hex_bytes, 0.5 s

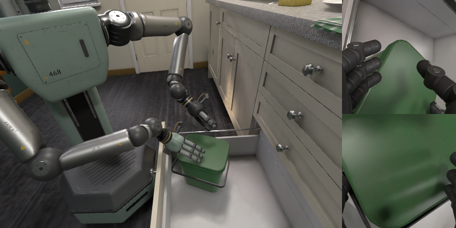R 18 606 548, 57 81 13, 66 -37 -65, 120, tips 0 -70 145, 23 68 146, 0 68 147, -23 68 146. L 142 542 651, 64 62 -44, 2 -59 -80, 44, tips 0 32 145, 23 -30 147, 0 -30 147, -23 -30 147. Camera 810, -6 57 82, 99 10 0

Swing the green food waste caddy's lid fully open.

70A8CC7D67F77F57F20B580080080080080080080080080080080080075981A8FD82E8227EFA73800800800800800800800800800800800800
